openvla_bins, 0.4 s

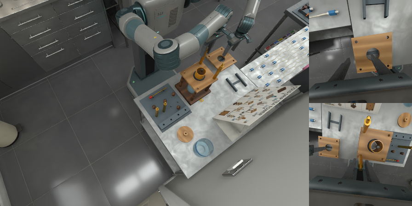R 297 -295 1010, -2 39 92, -83 51 -24, 35. L 560 -386 1294, -2 39 92, -83 51 -23, 82. Base. Camera 1901, 2 -39 -92

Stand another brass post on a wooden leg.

128 122 114 128 128 128 70 128 128 128 128 128 128 163 128 128 128
